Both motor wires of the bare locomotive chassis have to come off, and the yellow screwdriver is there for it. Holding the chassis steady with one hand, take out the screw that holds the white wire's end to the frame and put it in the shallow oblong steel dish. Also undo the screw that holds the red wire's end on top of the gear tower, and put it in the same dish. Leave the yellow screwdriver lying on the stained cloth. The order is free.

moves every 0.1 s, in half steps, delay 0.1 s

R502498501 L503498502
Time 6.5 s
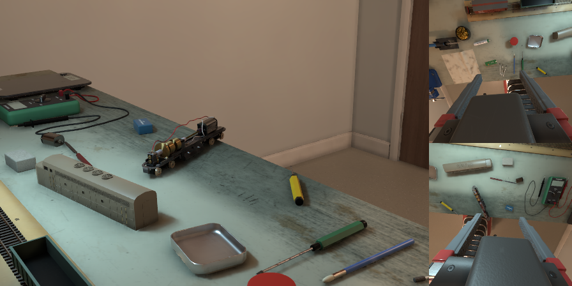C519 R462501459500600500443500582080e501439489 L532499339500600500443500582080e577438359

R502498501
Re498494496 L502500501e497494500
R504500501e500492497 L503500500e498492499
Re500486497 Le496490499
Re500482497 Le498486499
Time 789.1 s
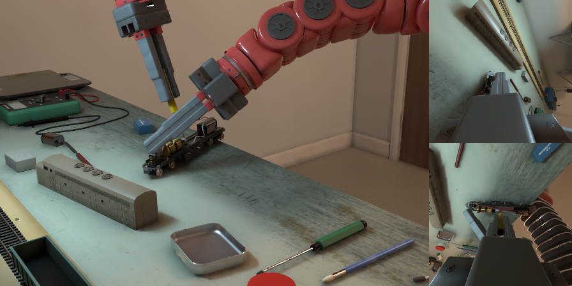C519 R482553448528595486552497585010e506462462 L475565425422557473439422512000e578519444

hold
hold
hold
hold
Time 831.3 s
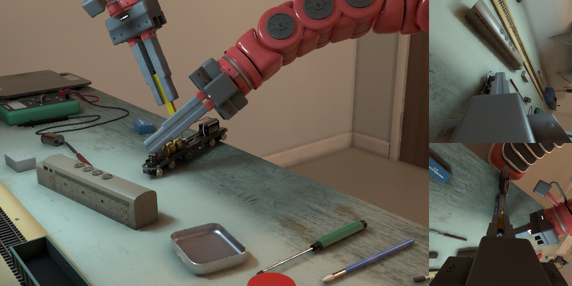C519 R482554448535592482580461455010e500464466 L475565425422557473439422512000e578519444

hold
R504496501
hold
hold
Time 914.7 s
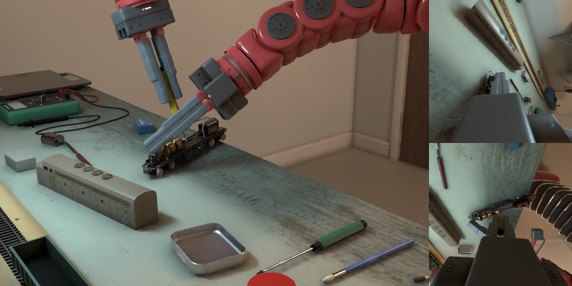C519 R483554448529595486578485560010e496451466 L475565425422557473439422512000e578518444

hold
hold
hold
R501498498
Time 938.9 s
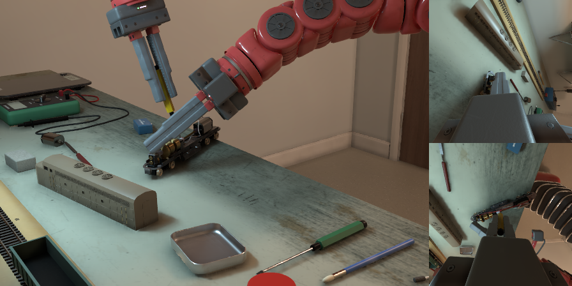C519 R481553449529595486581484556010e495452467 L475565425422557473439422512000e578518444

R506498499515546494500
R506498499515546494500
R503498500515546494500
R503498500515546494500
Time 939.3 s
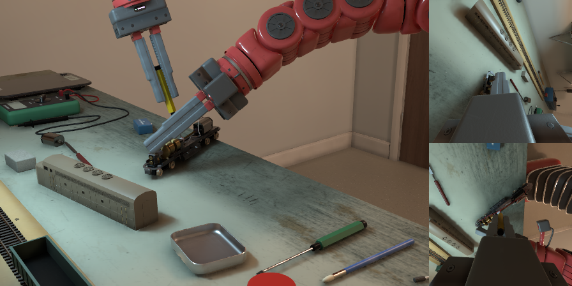C519 R482553449528595486592477532010e496452466 L475565425422557473439422512000e578518444

R504498498515546494500
R503498500514544495500
R503496500510532497500
hold
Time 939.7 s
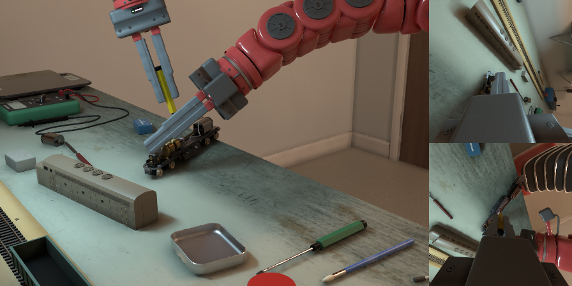C519 R482554449528595487596472505010e497452465 L475565425422557473439422512000e578518444

R501496498503506500500
hold
hold
R503498500
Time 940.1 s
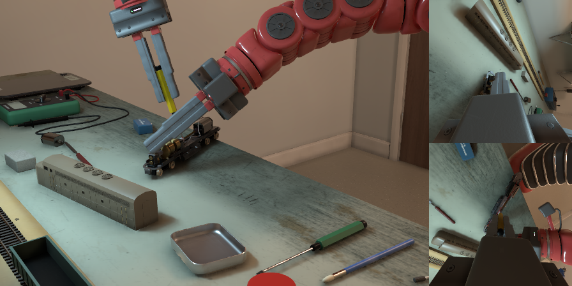C519 R482553449528595487596471497010e497452465 L475565425422557473439422512000e578518444

R503498500
hold
hold
R502498497
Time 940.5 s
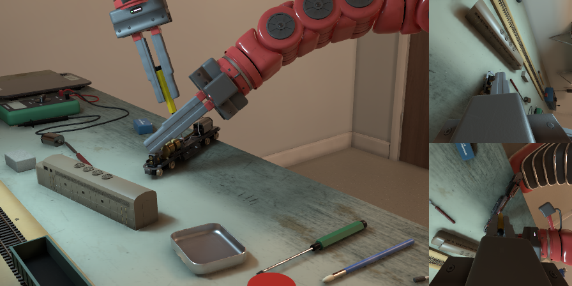C519 R482553449528595487596471497010e497452465 L475565425422557473439422512000e578518444

hold
hold
hold
hold
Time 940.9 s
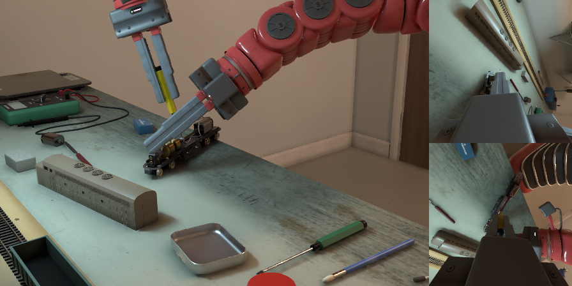C519 R482554448528595488596471497010e497452464 L475565425422557473439422512000e578518444

hold
hold
R503500500
hold
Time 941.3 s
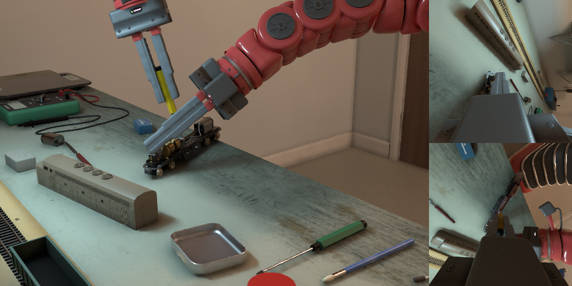C519 R482554448528595487596471497010e497452464 L475565425422557473439422512000e578518444

R504502501
hold
hold
R504502501496486502500
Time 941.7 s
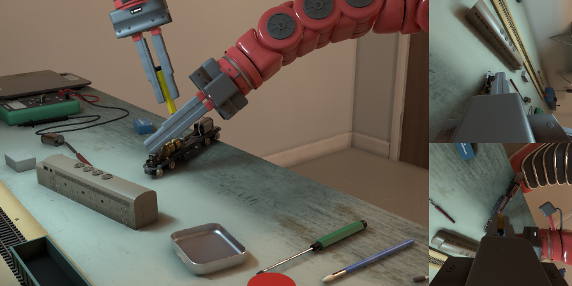C519 R482554448528595487596472497010e497452465 L475565425422557473439422512000e578518444

R504502501492472504500
R504502501488460506500
R504502501488458506500
R506502499492468504500
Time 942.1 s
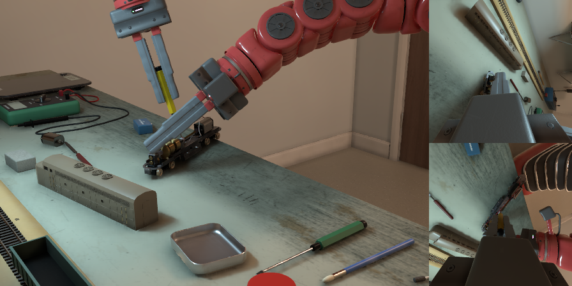C519 R482554448528595487596474510010e497452465 L475565425422557473439422512000e578518444

hold
R507500501497492500500
hold
hold
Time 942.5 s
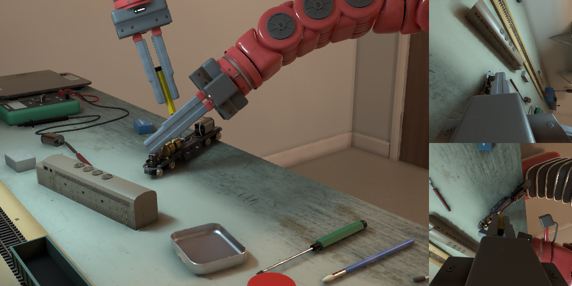C519 R482554448527595487594476524010e497452465 L475565425422557473439422512000e578518444

R504500501
hold
hold
R503498500
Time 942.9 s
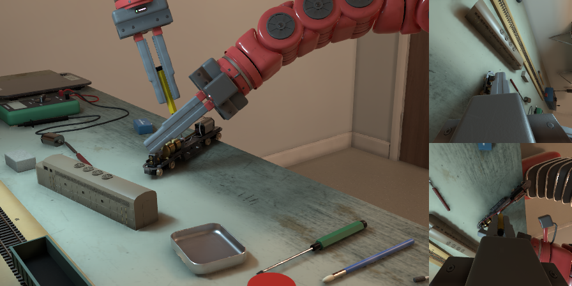C519 R482554448528595487594476524010e496452466 L475565425422557473439422512000e578518444

R502498501
R499494502
hold
hold
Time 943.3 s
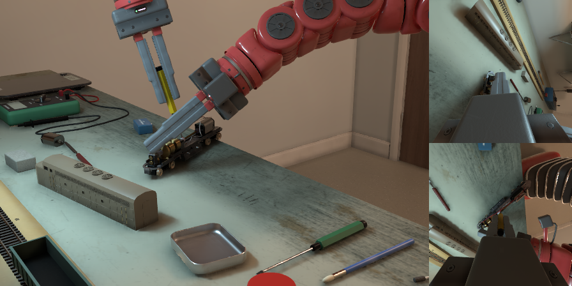C519 R482554448528595487594476524010e496452466 L475565425422557473439422512000e578518444

hold
hold
R504496501
R506496499
hold
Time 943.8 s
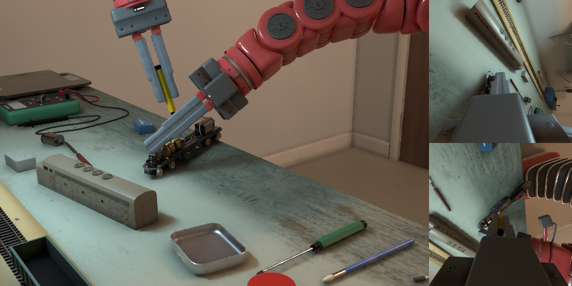C519 R482553449528595487594476524010e496451466 L475565425422557473439422512000e578518444

hold
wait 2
R504498501
hold
hold
